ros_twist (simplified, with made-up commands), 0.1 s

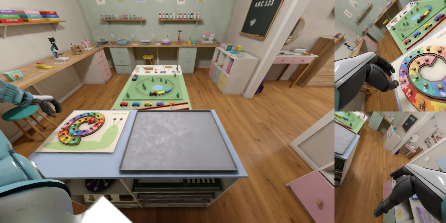R 311 -480 352, 0 0 -100, 100 0 0, 96, tips 15 -12 123, 21 106 124, 4 106 125. L 275 794 126, 0 0 -100, -77 -63 0, 23, tips 16 -28 124, 24 -66 126, 7 -66 126. Base. Head 29 41. Camera 176 42 528, 66 37 -65, 49 -87 0

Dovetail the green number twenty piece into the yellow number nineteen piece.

finished: true
